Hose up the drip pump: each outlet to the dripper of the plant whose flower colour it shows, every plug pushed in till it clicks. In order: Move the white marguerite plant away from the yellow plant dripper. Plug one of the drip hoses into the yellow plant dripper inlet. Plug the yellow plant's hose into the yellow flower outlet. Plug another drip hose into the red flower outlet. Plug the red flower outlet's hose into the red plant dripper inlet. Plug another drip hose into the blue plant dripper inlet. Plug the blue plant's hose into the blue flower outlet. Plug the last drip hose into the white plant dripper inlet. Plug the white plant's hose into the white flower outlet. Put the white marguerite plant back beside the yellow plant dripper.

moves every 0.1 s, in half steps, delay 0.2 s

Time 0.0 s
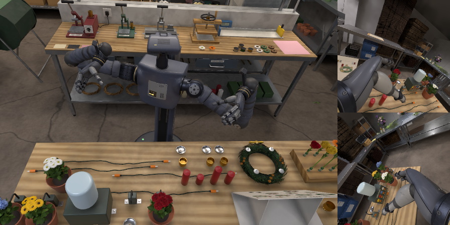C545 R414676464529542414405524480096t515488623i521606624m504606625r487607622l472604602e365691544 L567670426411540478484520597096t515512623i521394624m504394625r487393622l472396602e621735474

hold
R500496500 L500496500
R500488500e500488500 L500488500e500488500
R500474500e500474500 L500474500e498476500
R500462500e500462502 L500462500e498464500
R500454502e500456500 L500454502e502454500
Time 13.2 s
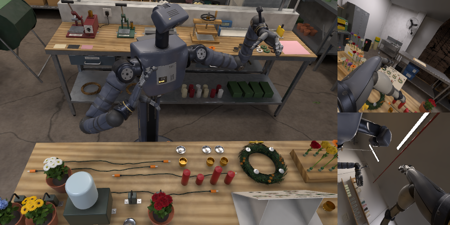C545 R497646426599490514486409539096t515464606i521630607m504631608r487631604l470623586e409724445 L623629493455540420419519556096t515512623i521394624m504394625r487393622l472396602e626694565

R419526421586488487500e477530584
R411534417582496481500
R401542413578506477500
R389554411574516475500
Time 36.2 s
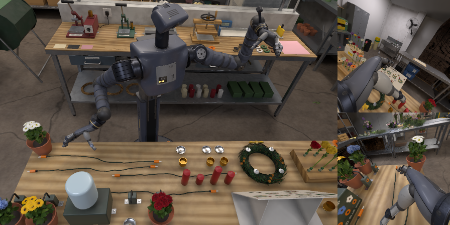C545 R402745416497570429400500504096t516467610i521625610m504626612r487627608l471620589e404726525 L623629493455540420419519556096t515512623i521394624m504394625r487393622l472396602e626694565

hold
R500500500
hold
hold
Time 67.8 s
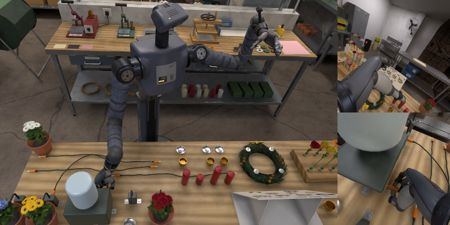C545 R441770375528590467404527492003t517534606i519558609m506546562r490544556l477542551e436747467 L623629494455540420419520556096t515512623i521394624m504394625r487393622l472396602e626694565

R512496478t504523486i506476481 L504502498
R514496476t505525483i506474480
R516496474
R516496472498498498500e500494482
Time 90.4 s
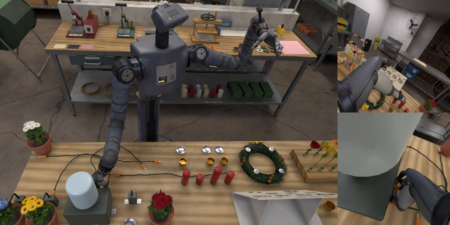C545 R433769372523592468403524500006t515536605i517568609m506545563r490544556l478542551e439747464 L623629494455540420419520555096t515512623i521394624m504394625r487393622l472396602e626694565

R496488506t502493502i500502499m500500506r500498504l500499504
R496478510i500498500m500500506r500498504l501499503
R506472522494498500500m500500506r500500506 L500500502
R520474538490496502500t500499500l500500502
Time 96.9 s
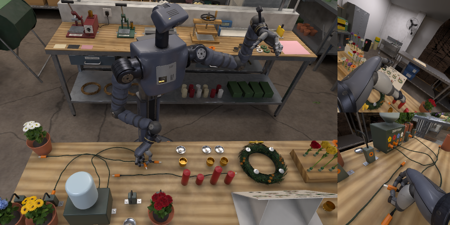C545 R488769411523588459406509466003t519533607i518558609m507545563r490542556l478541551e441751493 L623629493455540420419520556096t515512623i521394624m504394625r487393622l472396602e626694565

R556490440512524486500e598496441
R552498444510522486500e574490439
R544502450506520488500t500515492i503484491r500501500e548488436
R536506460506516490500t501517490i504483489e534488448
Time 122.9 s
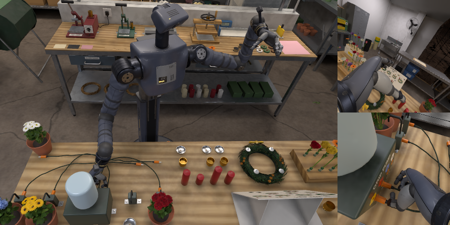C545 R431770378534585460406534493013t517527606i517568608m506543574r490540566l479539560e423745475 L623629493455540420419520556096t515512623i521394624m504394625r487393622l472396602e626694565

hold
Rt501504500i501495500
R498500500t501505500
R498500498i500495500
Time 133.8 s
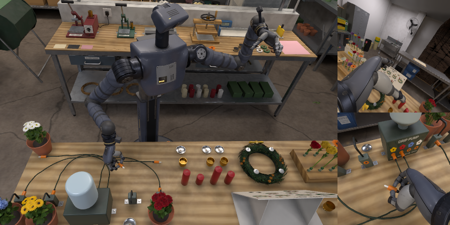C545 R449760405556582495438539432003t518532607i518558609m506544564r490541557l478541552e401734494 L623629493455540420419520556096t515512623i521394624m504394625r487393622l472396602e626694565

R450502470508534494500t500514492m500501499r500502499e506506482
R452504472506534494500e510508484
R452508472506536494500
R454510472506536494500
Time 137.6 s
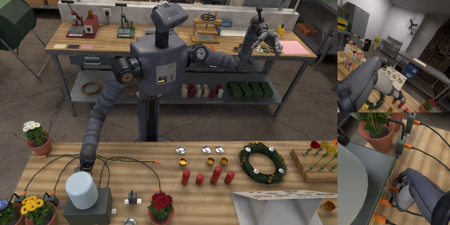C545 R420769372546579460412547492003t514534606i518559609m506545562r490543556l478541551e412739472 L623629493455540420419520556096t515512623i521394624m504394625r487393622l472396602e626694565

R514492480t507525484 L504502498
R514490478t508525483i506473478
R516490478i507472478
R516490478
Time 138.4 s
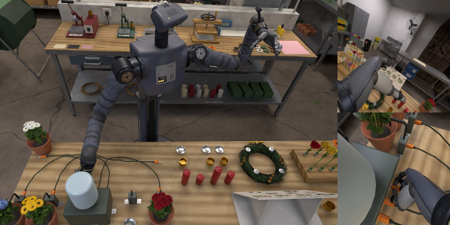C545 R421769370545579460412547493001t515538605i517562610m506545562r490543556l478541551e413739469 L622629494455540420419520556096t515512623i521394624m504394625r487393622l472396602e626694565

hold
hold
R506496494t505517489i506475485
R500500502t502506497i502490496 L506502494
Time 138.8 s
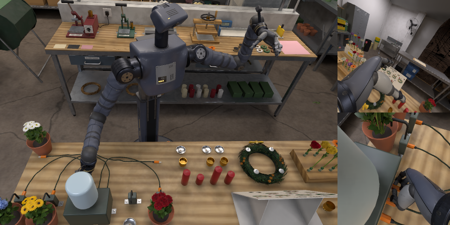C545 R422769370545579460412547493001t515538605i517563610m506545562r490543556l478541551e413739469 L622629494455540420419520556096t515512623i521394624m504394625r487393622l472396602e626694565

R500500502t500499500i500501500e490496508
Rt499498499i500503500
Rt499497500i499504500
Rt499496500i499504500
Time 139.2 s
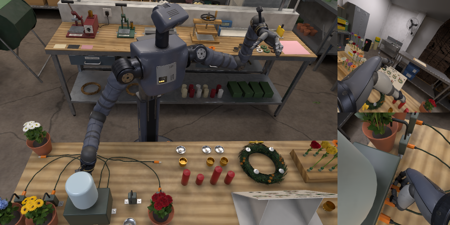C545 R422769370546579459412547491003t515537606i517564610m506545562r490543556l478541551e412738471 L623629493455540420419519556096t515512623i521394624m504394625r487393622l472396602e626694565

Rt500490501i499507499m500499505r500498504l500499502
R498498502t502491501i500505498m500498507r500499504l501498505
R492490508i500501498m500499508r500498507l500499504 L500500500
R490478512m500500506
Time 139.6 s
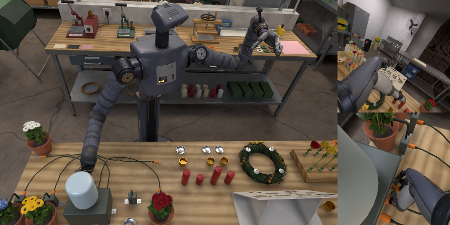C545 R422769370546579459412547491014t515528606i517571609m506544566r490541559l478540553e412738471 L623629493455540420419519556096t515512623i521394624m504394625r487393622l472396602e626694565

R498470520500494502500m500500505r500500504l500500502
R510466528498486504500i500499500r500500502 L500500502
R530468536498478506500m500500502r500500502
R544472538498472508500r500500502l500500502
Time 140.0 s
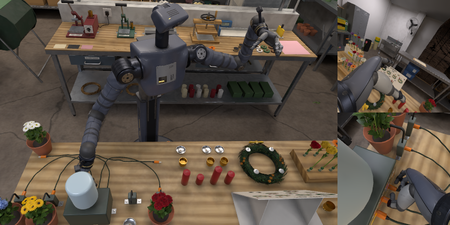C545 R422762375547579462412545484016t517526607i517569608m506543573r490541564l478540557e409738474 L623629493455540420419520556096t515512623i521394624m504394625r487393622l472396602e626694565

R554476540496468510500r500500502
R560478542496466510500e480492526
R562482542496464510500l501500501e480490524
R562486542494464510500e484492524
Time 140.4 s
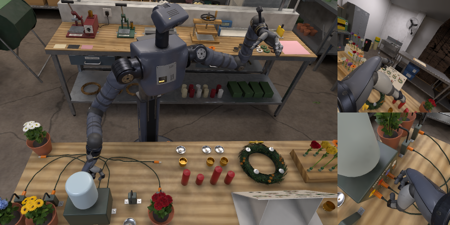C545 R432758384549582470414538466016t517526607i517569608m506544574r490541566l478540558e406737479 L623629493455540420419519556096t515512623i521394624m504394625r487393622l472396602e626694565

R562492542494466508500e488494526
R562496544494466508500l500499501e488494524
R562498544492464508500e488494524
R562500544492464506500e488494522
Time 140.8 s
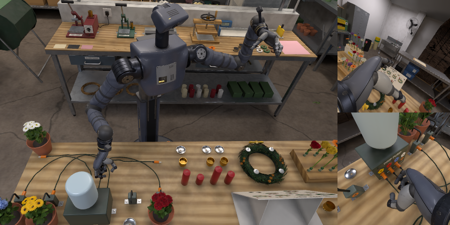C545 R448756394549585480425529440016t517526607i517569608m506544574r490541566l479539559e403735484 L623629493455540420419520556096t515512623i521394624m504394625r487393622l472396602e626694565

R564500544492466506500e490492518
R564500544490466506500
R564500542490466506500
R564502542490466504500
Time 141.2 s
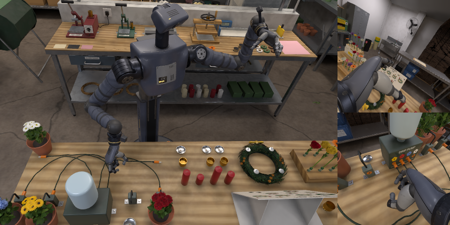C545 R460756403549586486440522423016t517526607i517569608m506544574r490541566l478539560e401734489 L623629493455540420419520556096t515512623i521394624m504394625r487393622l472396602e626694565

R562506542490464504500
R560512542490464504500e490492508
R558518540490466504500e490492506
R556524538490468502500
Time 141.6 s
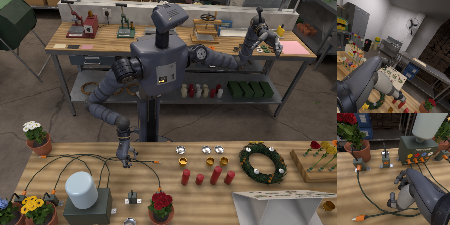C545 R473757412549587492461513409016t517526607i517569608m506544574r490541566l478539560e400733491 L623629493455540420419520556096t515512623i521394624m504394625r487393622l472396602e626694565

R552528536490470500500
R546530532492472500500
R540526528492474500500
R534524524492478500500
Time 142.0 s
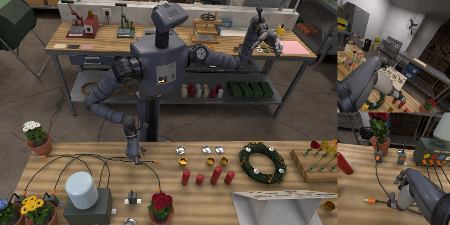C545 R484763420549587497483506402016t517526607i517569608m506544574r490541566l478539560e399732493 L623629493455540420419520556096t515512623i521394624m504394625r487393622l472396602e626694565

R528520520494482500500
R524516516496484500500
R518512512496488500500
R512508508498492498500
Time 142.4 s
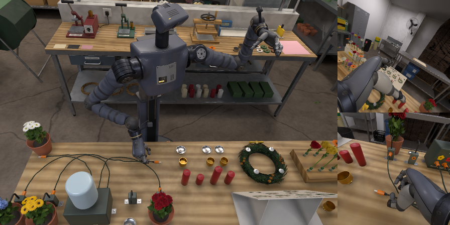C545 R491768425548587500499501400016t517526607i517569608m506544574r490541566l478539560e400732493 L623629493455540420419520556096t515512623i521394624m504394625r487393622l472396602e626694565

R506504504
hold
hold
hold
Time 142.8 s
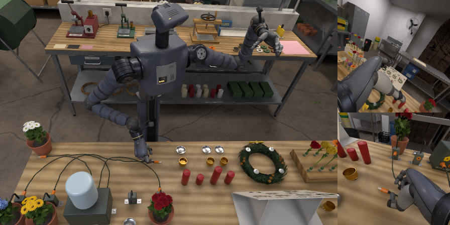C545 R493769426549587501501500400016t517526607i517569608m506544574r490541566l478539560e400732493 L623629493455540420419520556096t515512623i521394624m504394625r487393622l472396602e626694565

hold
R506510500
R514522500500502502500e518516502
R522532498500504502500e528522506
R524536498498504502500e532522508
R522536498e528518510
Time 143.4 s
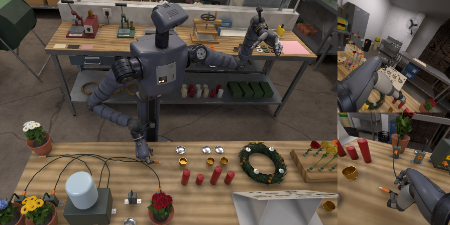C545 R495773426549587500500500400016t517526607i517569608m506544574r490541566l478539560e403735494 L623629493455540420419520556096t515512623i521394624m504394625r487393622l472396602e626694565

R516530500e522516508
R512522500e516510504
R508516500
hold
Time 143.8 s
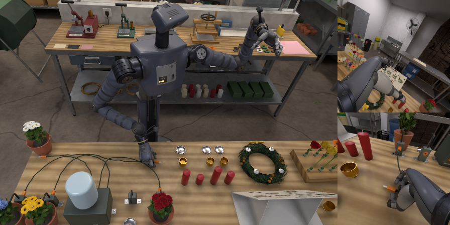C545 R499780426548588499499500400016t517526607i517569608m506544574r490541566l478539560e408739495 L623629493455540420419519556096t515512623i521394624m504394625r487393622l472396602e626694565

hold
hold
R500500500t501505500i501495500
R502500500
Ri501495500
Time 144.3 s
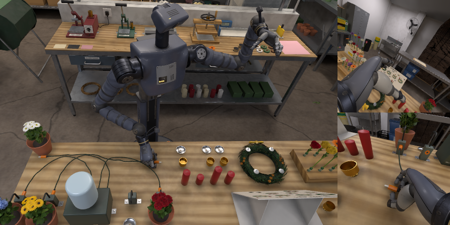C545 R500780426548588499499500400013t517528607i517567608m506544574r490541566l478539560e409739495 L623629493455540420419520556096t515512623i521394624m504394625r487393622l472396602e626694565

Ri500495500
Ri500495500
R500500500t500501500i500495500
Rt500503500i501495500
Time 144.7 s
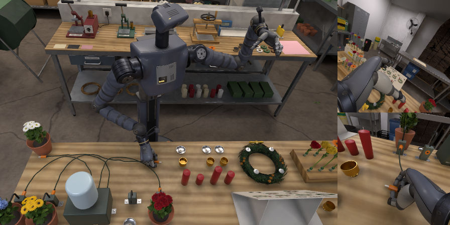C545 R500780426548588499499500400006t518531607i518561608m506544574r490541566l478539560e409739495 L623629493455540420419519556096t515512623i521394624m504394625r487393622l472396602e626694565

R500498500t500504500i501495500
R502490500t500500499i500499499
R508480500500502500500t501510495i502490494m500500499r500500498l501501499
R522472504502504500500t502521488i504481487m500500497r500500497l501500497
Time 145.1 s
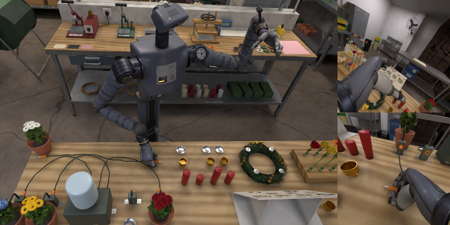C545 R500779426548588499499500400004t517532607i518558608m506544574r490541566l478539560e409739495 L623629493455540420419520556096t515512623i521394624m504394625r487393622l472396602e626694565

R540468506502508500500t504527482i506475481
R552464504502516502500t503523485i505478484m500500497r500500497l501500497
R554458496504524502500t502519489i504482488m500500497r500500497l501501497
R534452480506530500500t501514492i503485491m500500497e586532489
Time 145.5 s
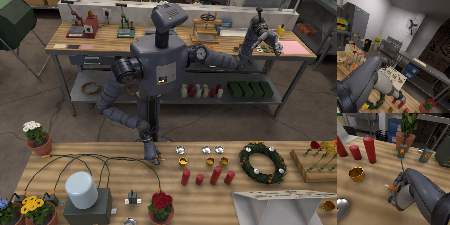C545 R507773426548588497492501400003t518533607i518558609m507544571r490540563l479539557e419744497 L623629493455540420419520556096t515512623i521394624m504394625r487393622l472396602e626694565

R506450464508534500500t501512493i503487492m500500497r500500497l500500498e560522460
R482456454508536500500t501514492i503485491m500500497l500500498e538512448
R468464452508536500500m500500497r500500497l500500498e522506444
R460474454506536500500t501513492i503486491m500500497l500501498e518504458
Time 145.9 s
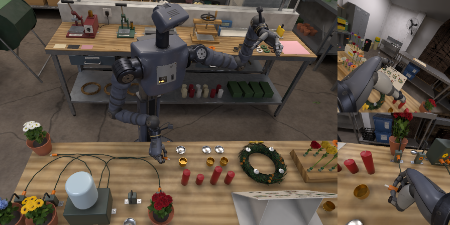C545 R509762418546588489465507407003t518533607i518558609m507544567r490540559l479540554e434749491 L623629493455540420419519556096t515512623i521394624m504394625r487393622l472396602e626694565

R456482458506536500500t501512493i503487491m500500497r500501498l500501498e518502474
R454490462508536498500m500501498e512500478
R452496464508536498500m500501498r499501499l500501499e502498474
R450500466506536498500e502500478
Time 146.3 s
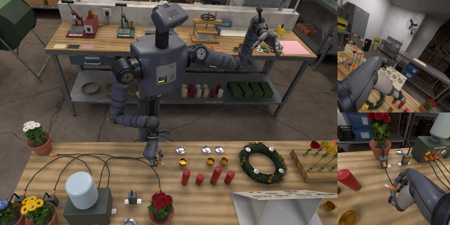C545 R500758409543588482441512420003t518533607i518558609m507544563r491541557l479541551e437750483 L623629493455540420419519556096t515512623i521394624m504394625r487393622l472396602e626694565

R452502466506536498500i503487492r499501499e512502486
R454504468506536498500e516502490
R456504472506536496500e508498484
R458508472506536496500e498496476
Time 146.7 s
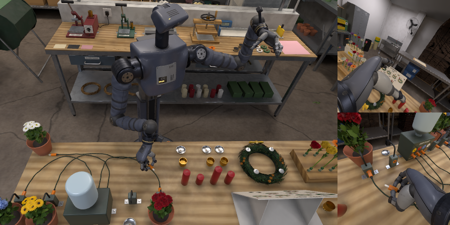C545 R491759403539589476425516436003t518533607i518558609m507545562r490542557l478541551e439750480 L623629493455540420419520556096t515512623i521394624m504394625r487393622l472396602e626694565

R460512472506534496500e504498480
R462516474504534496500e516502490
R464518476504534496500e522504496
R470520480504532496500e522502496
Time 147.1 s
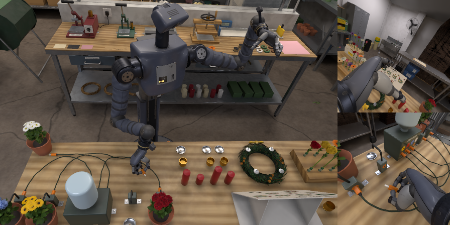C545 R481762396535588469410522462003t518533607i518558609m507545562r490542556l478541551e440750476 L623629493455540420419520556096t515512623i521394624m504394625r487393622l472396602e626694565

R474522482504530496500e520502496
R478520484502526496500e518502498
R480518486502522496500e514500498
R482516490502520498500
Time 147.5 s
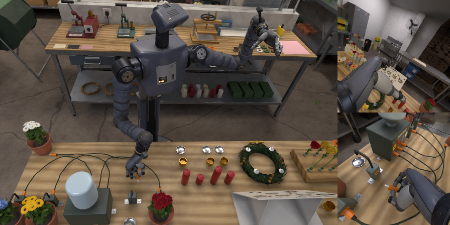C545 R476766392531588465405525480003t518533607i518558609m507545562r490542556l478541551e444750476 L623629493455540420419519556096t515512623i521394624m504394625r487393622l472396602e626694565

R486514492502516498500
R490508494502512498500
R494506496500508498500
R496502498500504500500
